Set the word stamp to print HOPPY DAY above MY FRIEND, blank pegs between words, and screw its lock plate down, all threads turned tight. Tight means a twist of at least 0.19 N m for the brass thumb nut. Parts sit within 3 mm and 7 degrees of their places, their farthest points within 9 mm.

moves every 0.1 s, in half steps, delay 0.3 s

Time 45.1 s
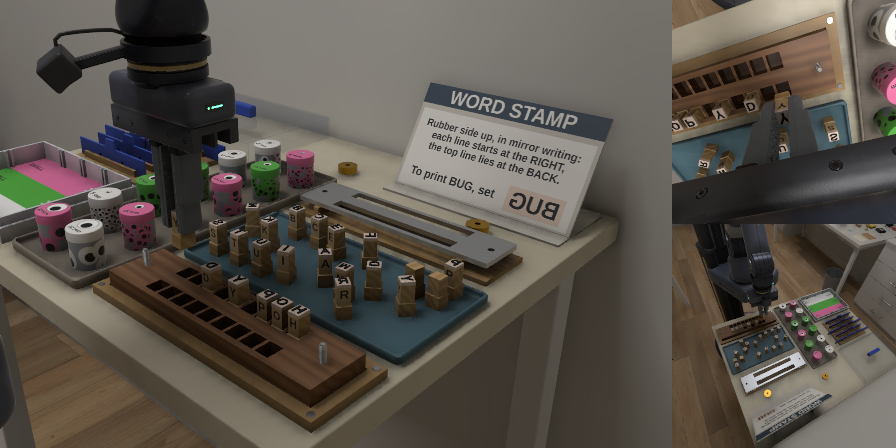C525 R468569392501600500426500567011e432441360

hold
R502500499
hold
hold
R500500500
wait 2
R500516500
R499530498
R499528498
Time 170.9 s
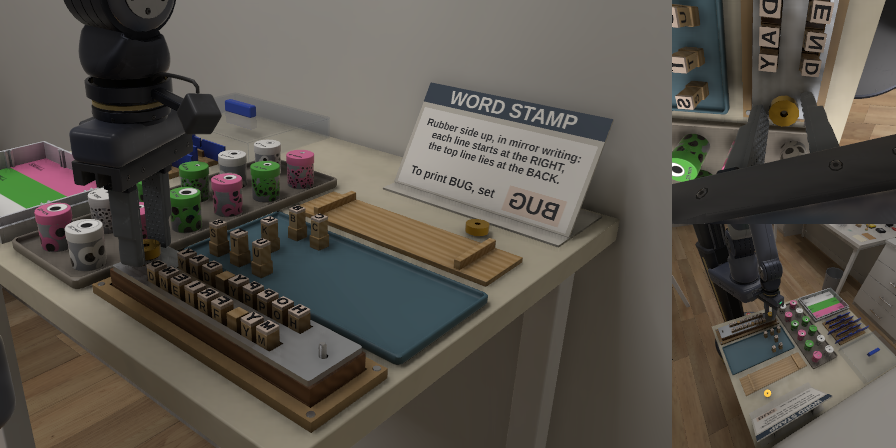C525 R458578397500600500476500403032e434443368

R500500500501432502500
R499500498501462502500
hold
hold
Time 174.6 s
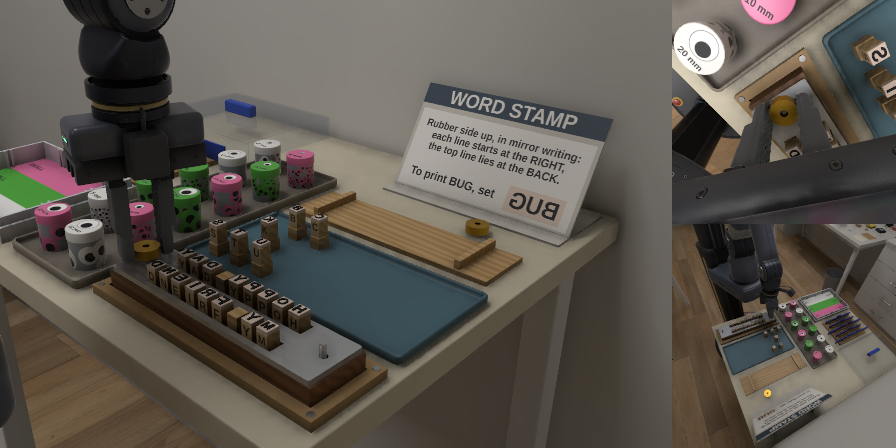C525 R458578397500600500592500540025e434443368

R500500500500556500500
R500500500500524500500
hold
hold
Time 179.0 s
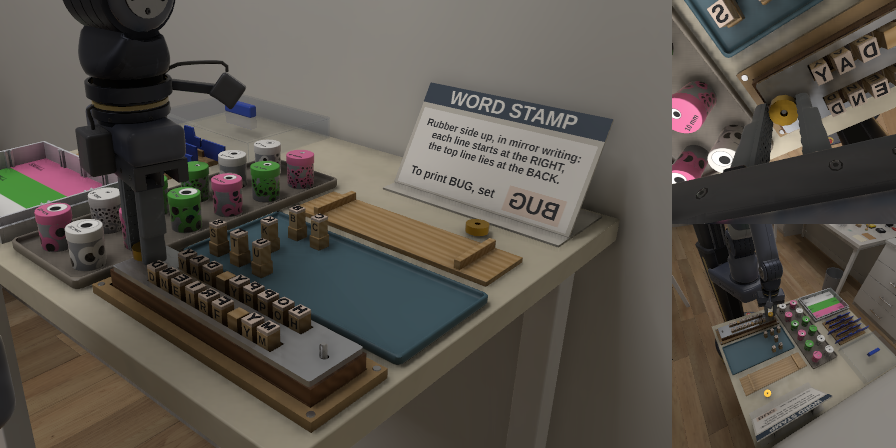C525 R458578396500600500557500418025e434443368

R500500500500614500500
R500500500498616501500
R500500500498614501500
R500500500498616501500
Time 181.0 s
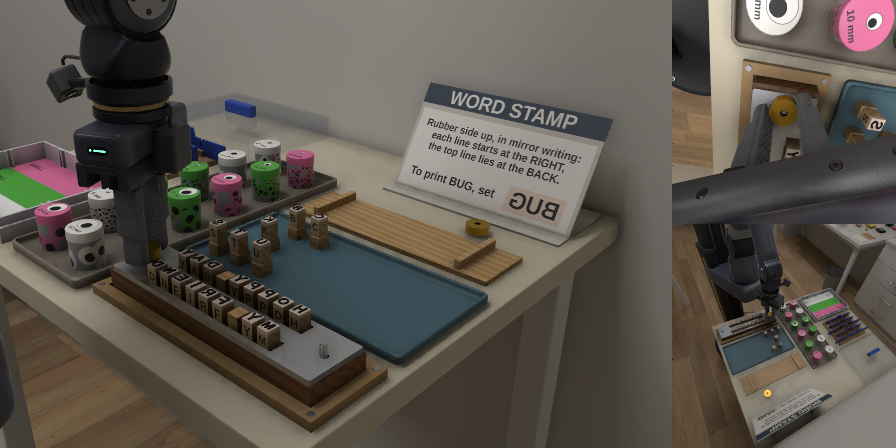C525 R458578397500600500538500593025e434444368

R500502500500618500500
R500502500500612500500
R500500500500592500500
R500500500500570500500
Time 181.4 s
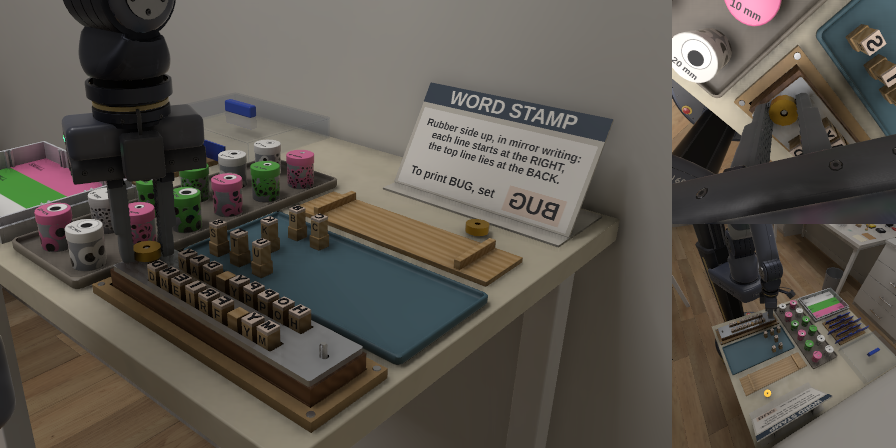C525 R458578397500600500595500530025e434444368

R500500500500540500500
hold
hold
R500500500500472500510
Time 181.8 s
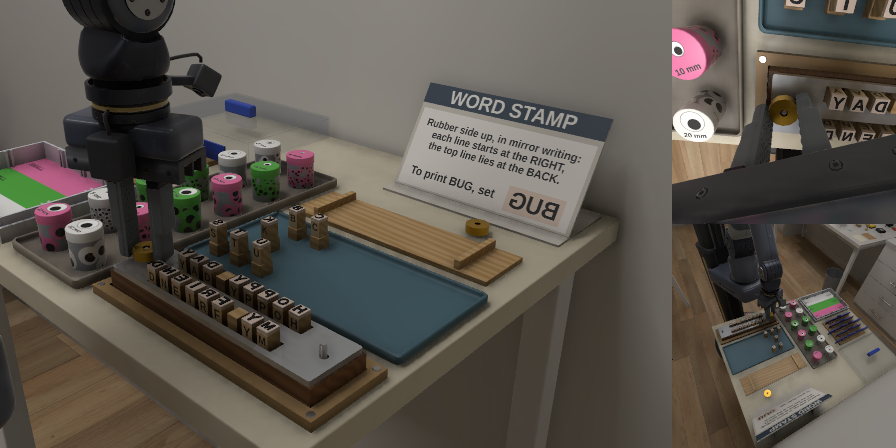C525 R458578397500600500592500461025e434444368

R500500500500442500508
R500500500500414500500
R499500498500394500500
R499500498501386502500
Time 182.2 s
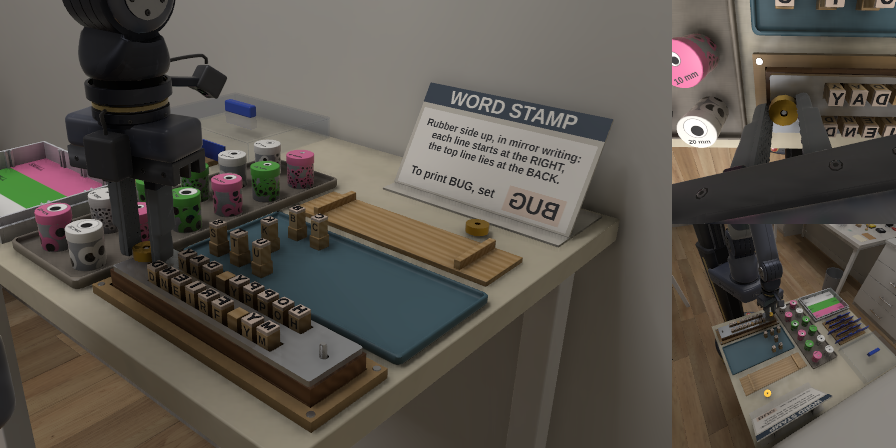C525 R458578397500600500593500463029e434444368

R500500500501382502500
R502500499500382500500
R502500499500384500500
R500498500501384502500
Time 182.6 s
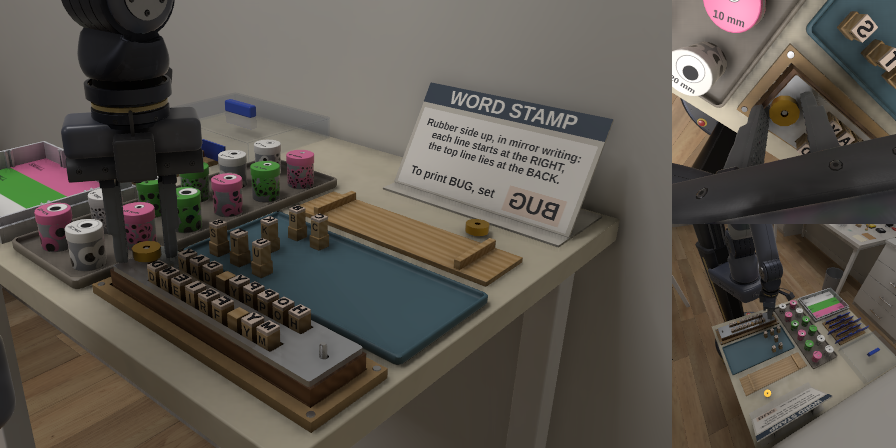C525 R458578397500600500593500536033e434444368

R500498500501382502500
R499500498502382499500
R499500498502382499500
R502500499500384500500
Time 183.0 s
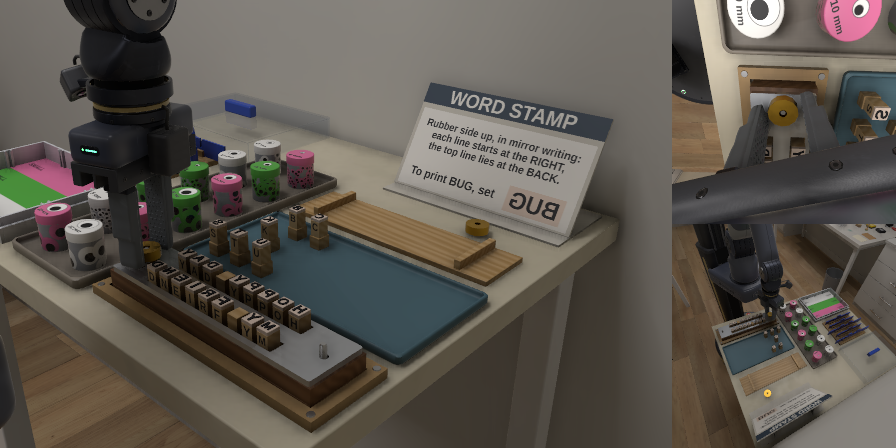C525 R458578397500600500530500595033e434444368

R502500499500382500500
R500500500501382502500
R499498498501388502500
R501498497500406500500
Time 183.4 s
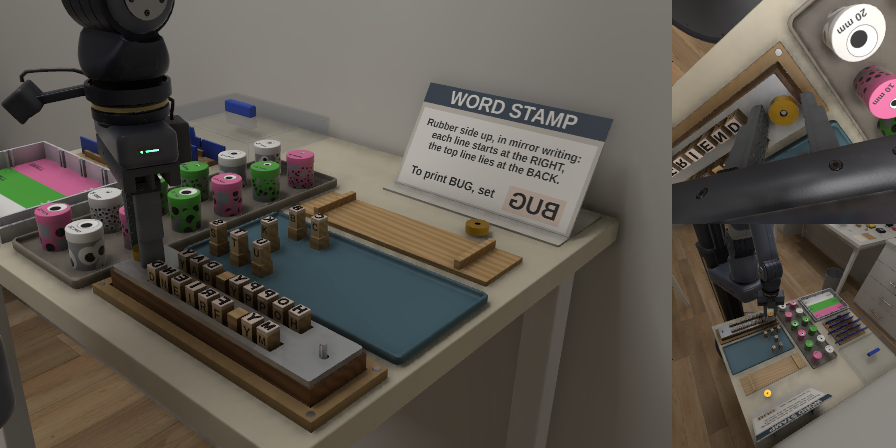C525 R458578397500600500445500584033e434444368

R500500500500430500500
R500500500500460500500
hold
hold
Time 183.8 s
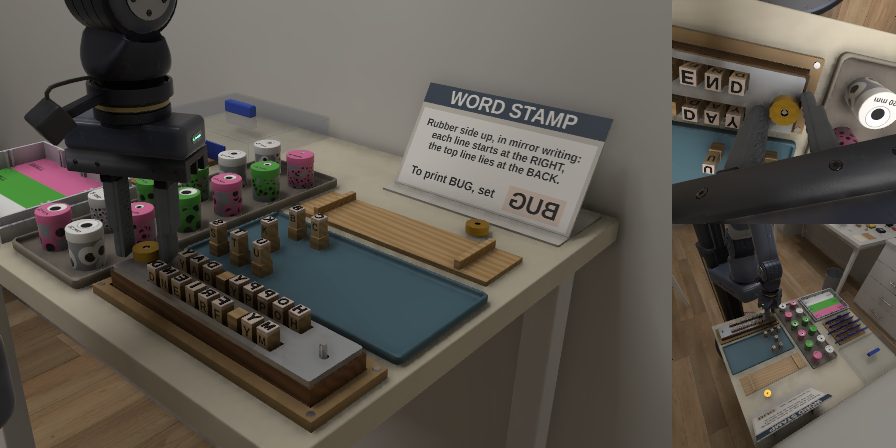C525 R458578396500600500401500516033e434444368

hold
R500500500500500500480
hold
hold
hold
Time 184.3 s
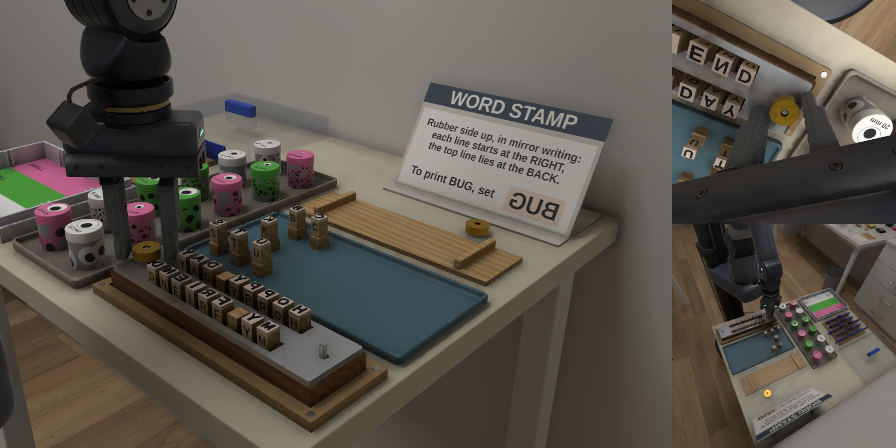C525 R458578396500600500400500499033e434444368

hold
hold
R502498499500516500500
R502500499500542500500
R500500500500570500500
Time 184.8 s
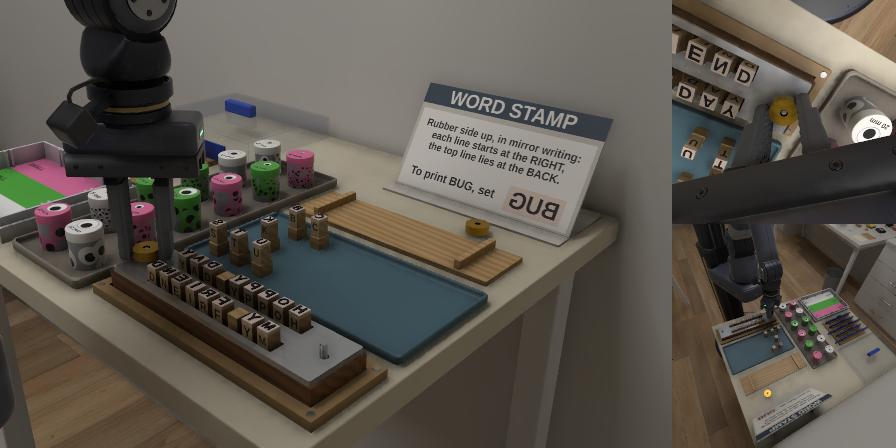C525 R458578397500600500400500499024e434444368

R500500500499596498500
R500500500499612498500
R500500500500616500500
R500498500500618500500
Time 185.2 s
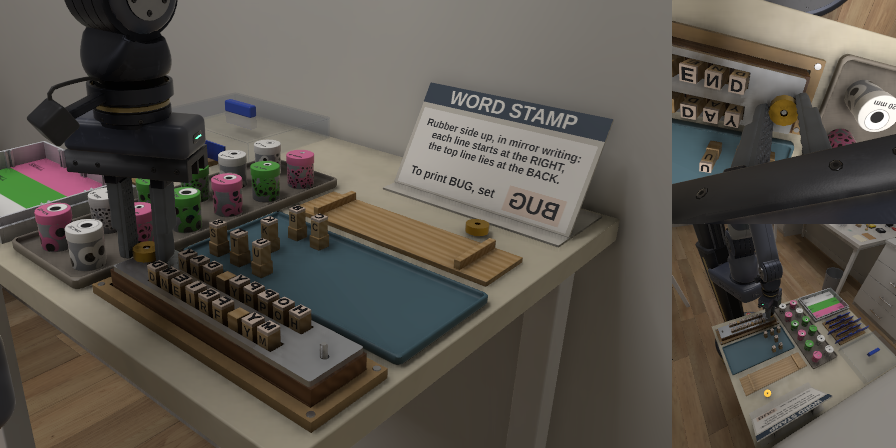C525 R458578396500600500404500529024e434444368

R500498500500618500500
R500500500500618500500
R500500500499616498500
R500500500499618498500
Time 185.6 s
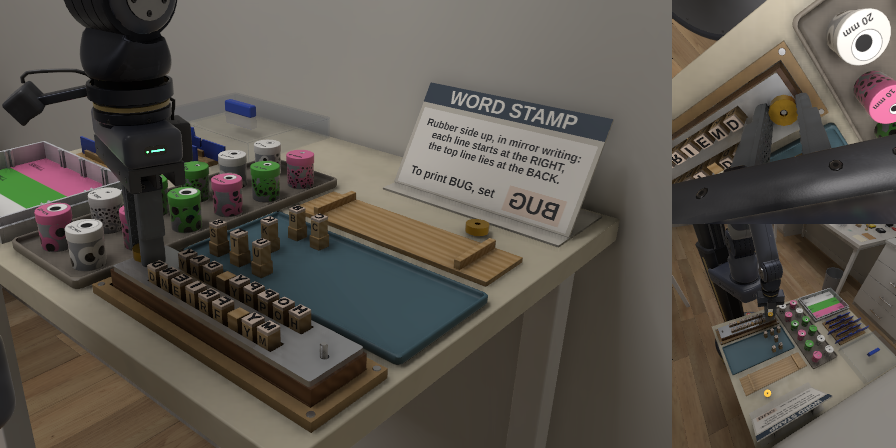C525 R458578397500600500460500591024e434444368

R500500500500618500500
R500500500500616500500
R500500500500616500500
R500500500498618501500
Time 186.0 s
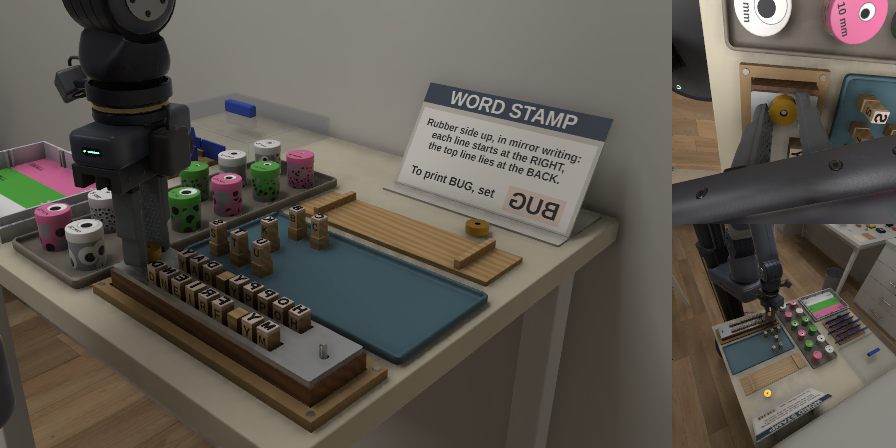C525 R458578396500600500546500589024e434444368

R500500500498618501500
R502500499500608500500
R502500499499588498500
R502500499499558498500
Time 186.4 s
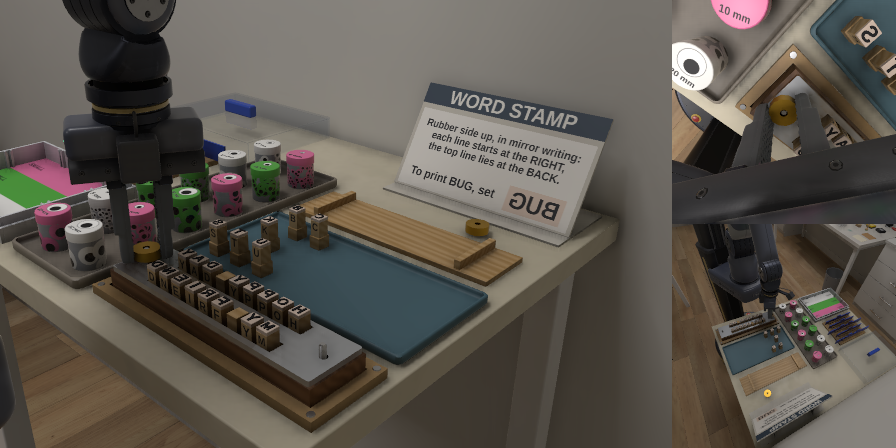C525 R458578396500600500598500521023e434444368

R502500499500528500500
hold
hold
R502500499500500500511
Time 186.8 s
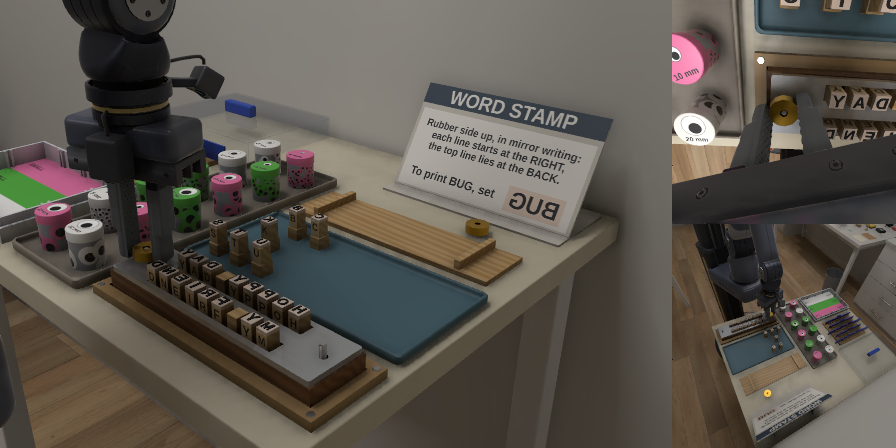C525 R458578397500600500591500459025e434444368

hold
hold
hold
R500488500
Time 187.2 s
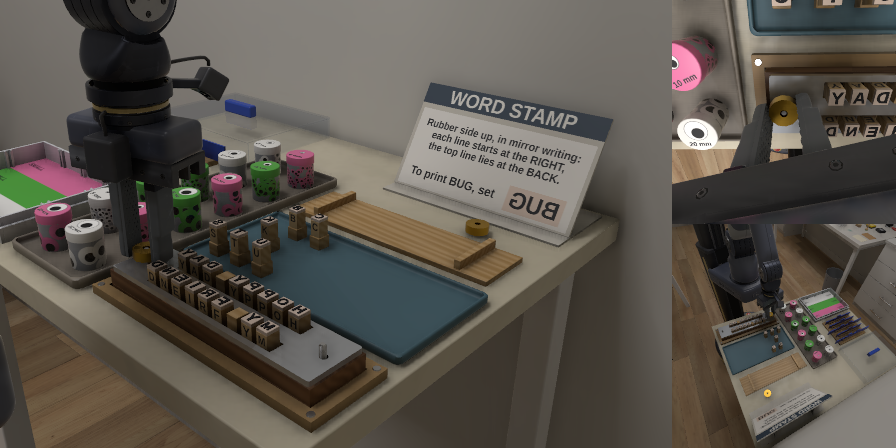C525 R458578396500600500590500456025e434444368

R500468500
R505460502500492500500
R519464507500480500500
R545474517500456500500
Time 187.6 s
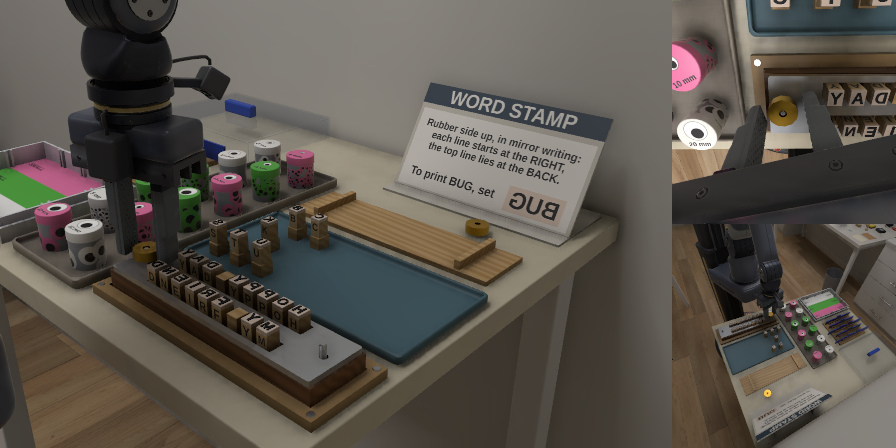C525 R458578397500600500590500455036e434443368

R576488531500426500500
R595498538500406500500
R603502541500398500500
R603500541503396501500
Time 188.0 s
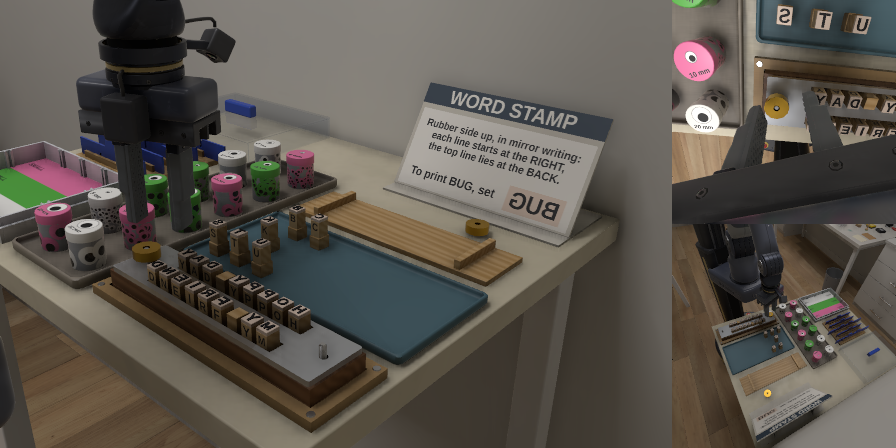C525 R463570399500600500596500472036e431441363

R605500542503394501500
R605500542502394499500
R605500542501394497500
R605500542502394499500
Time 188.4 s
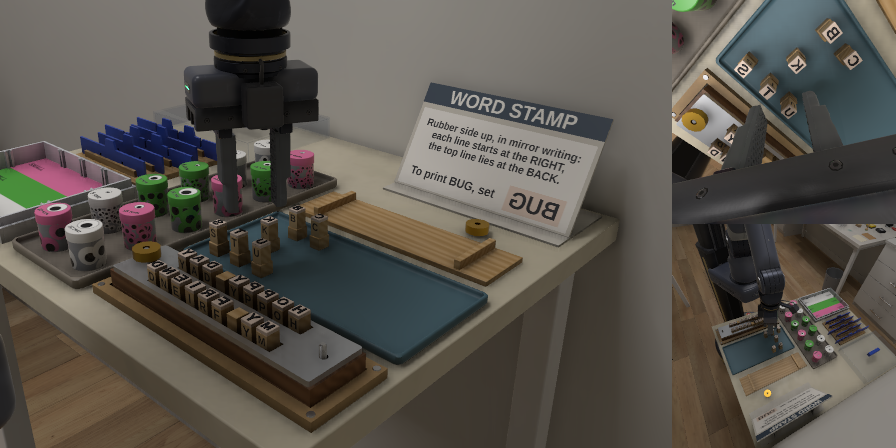C525 R485570407499600500589501545036e444448370

R604500540502394499500
R604500540502394499500
R603500541502398499500
R593512534502416499500
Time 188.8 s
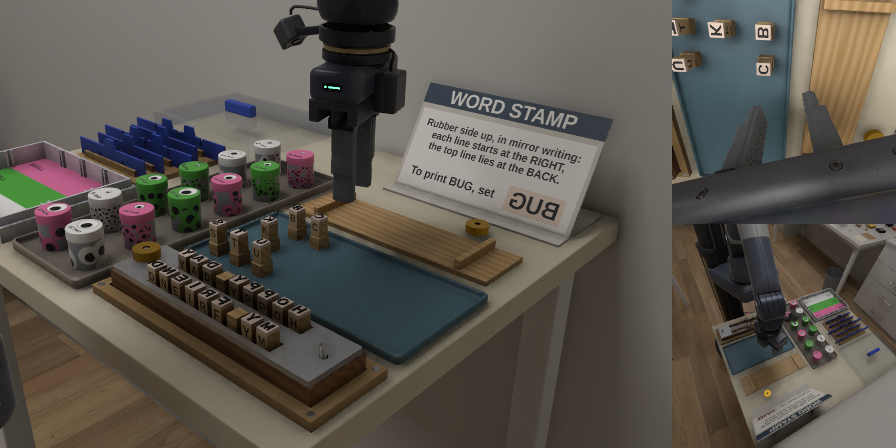C525 R508570416499600500530500595036e457457377

R582528524501444497500
R560534512501470497500
R537528505
R519518502
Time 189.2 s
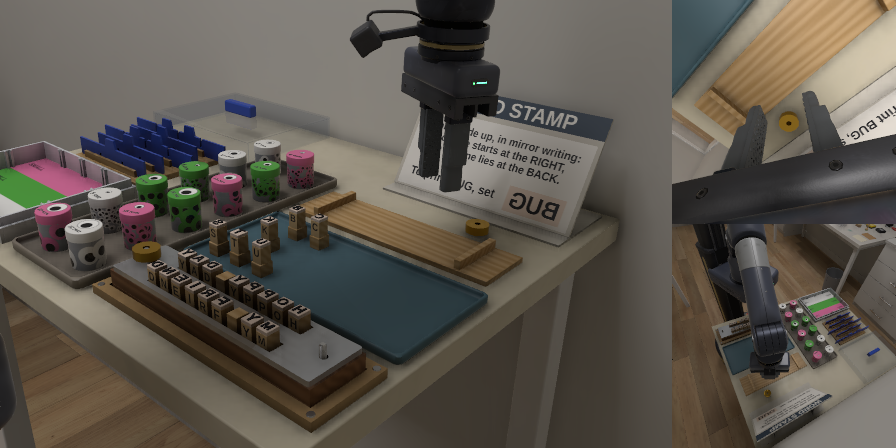C525 R531571425499600500458500591036e470472382

R506506499
hold
hold
hold
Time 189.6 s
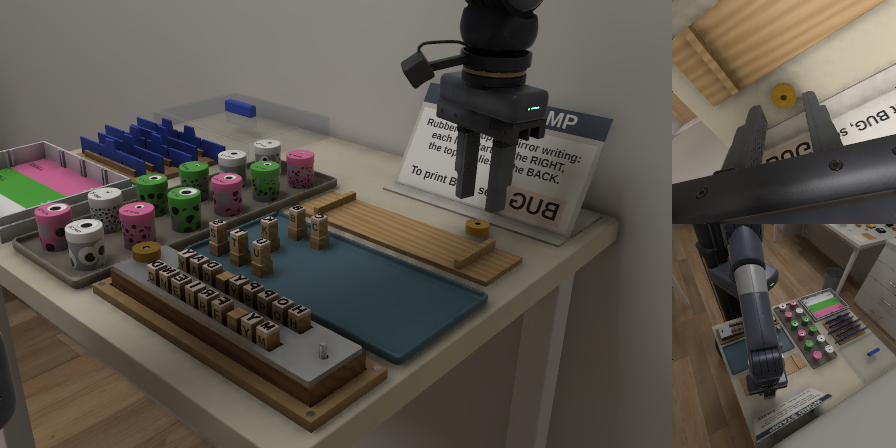C525 R540578427499600500446500584036e477482385

hold
hold
R497498499
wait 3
R497510499
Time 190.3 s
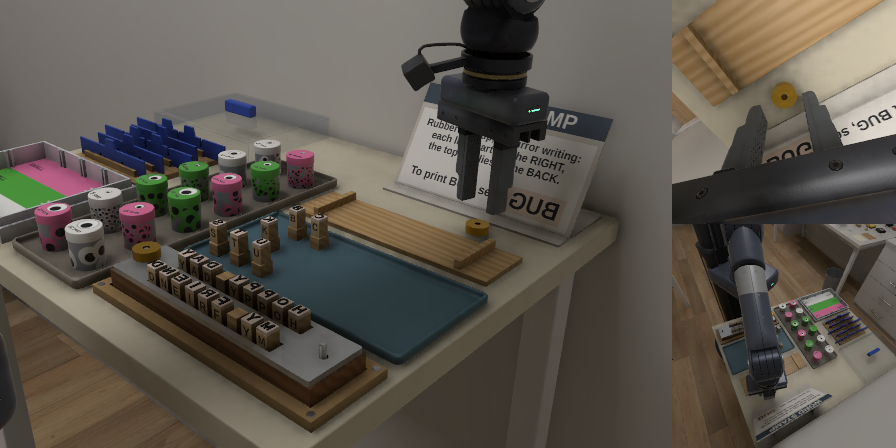C525 R540578426500600500447500585036e477482385

R497522499
R497528499
R499526498
R499520498
R499514498
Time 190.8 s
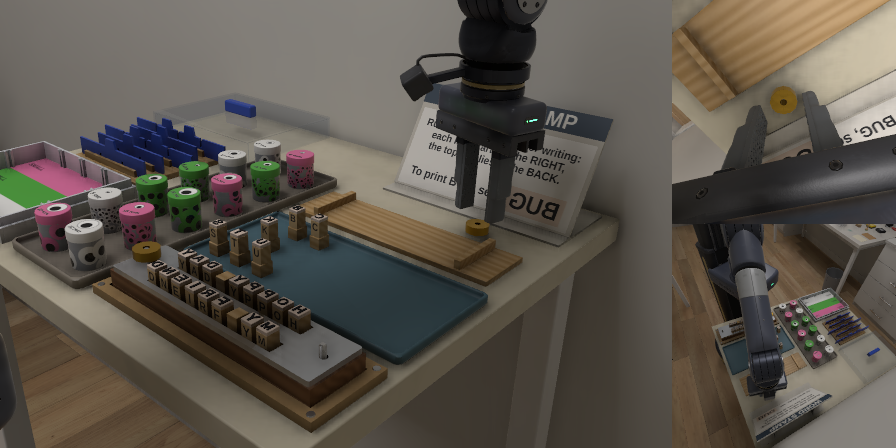C525 R540581427500600500447500585036e477483385

hold
hold
hold
R497498499500500500477
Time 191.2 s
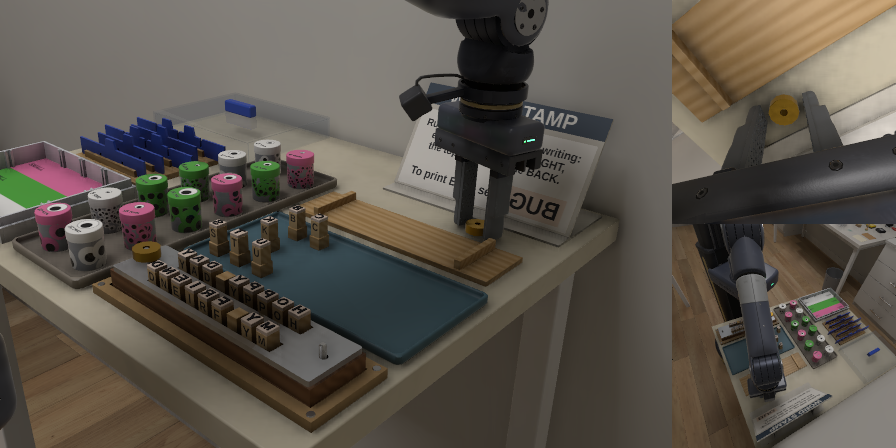C525 R540585426500600500447500585036e478485386

hold
hold
hold
hold
hold
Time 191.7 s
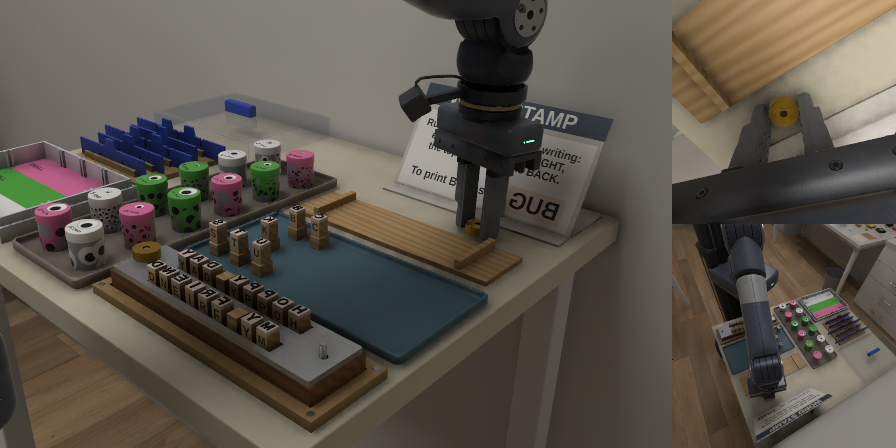C525 R540585427500600500447500585025e478485386

R499488498
R499470498
R499446498
R500424500
R495424494500492500500
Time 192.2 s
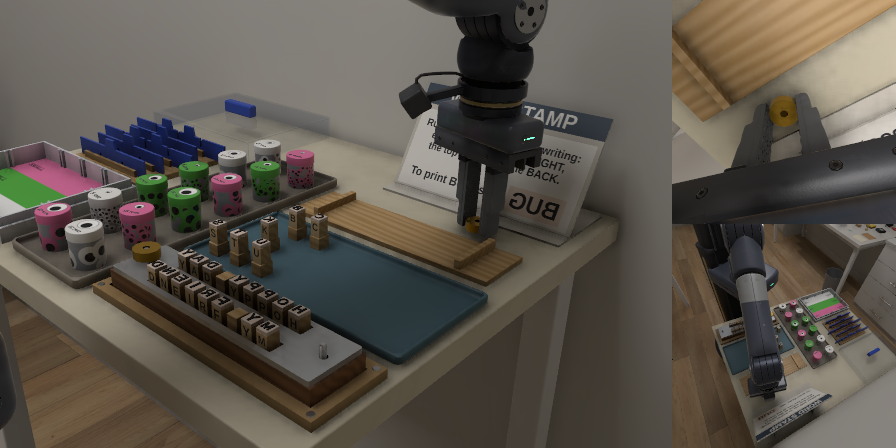C525 R540584426500600500447500585024e478485386

R487446482500480500500
R475470456500458500500
R458486429500428500500
R446496412500408500500
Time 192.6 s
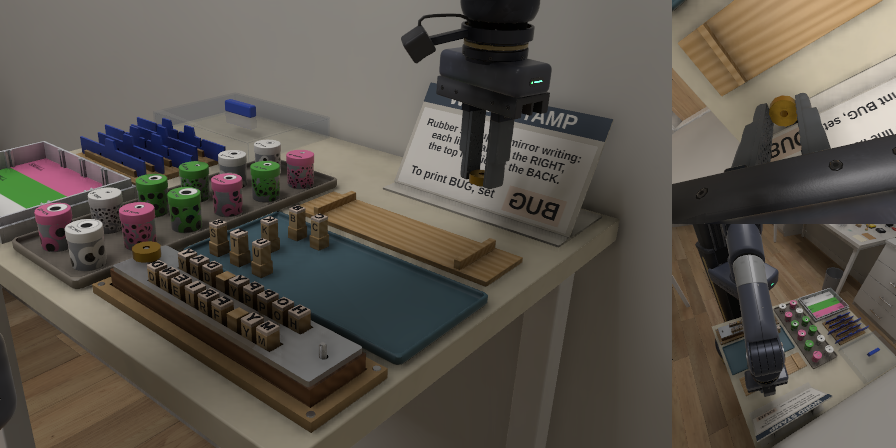C525 R540569426500600500443500582023e475478383

R440498404500400500500
R441498401501400502500
R442498403501398502500
R442498403500396500500
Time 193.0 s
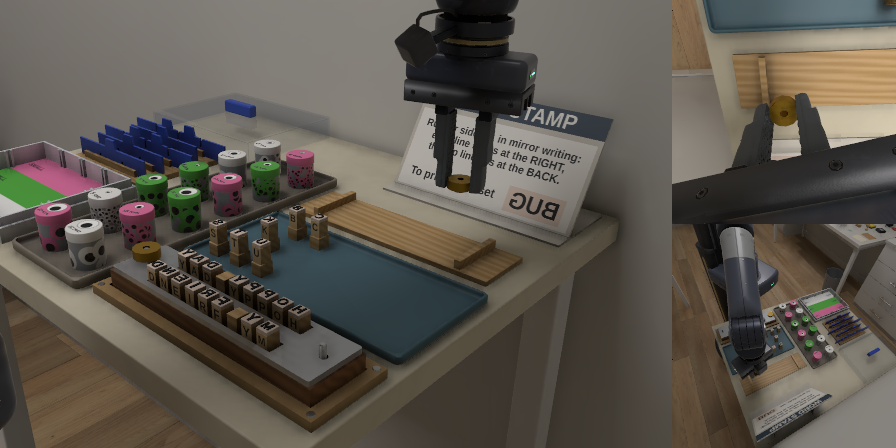C525 R530567410500600500408500538023e469466375

R441498406500398500500
R440498404500396500500
R442498403500396500500
R443498405500400500500
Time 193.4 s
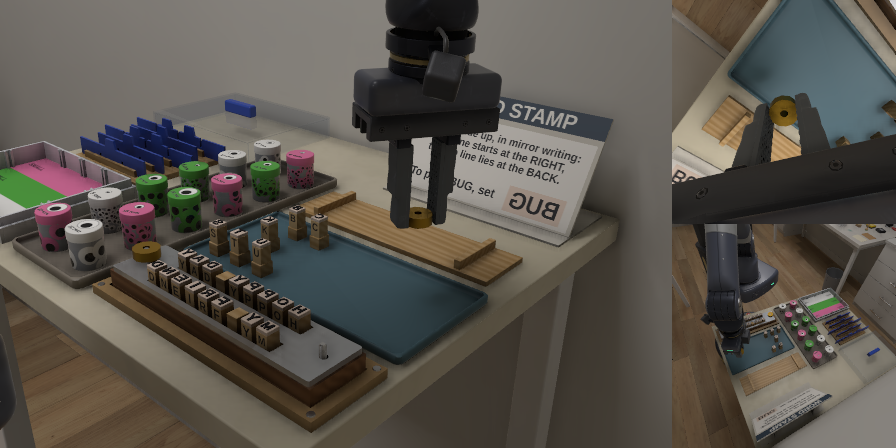C525 R518567389500600501407500463023e460454364

R444500407500402500500
R454500424499418498500
R470498450499444498500
R485498476498470501500
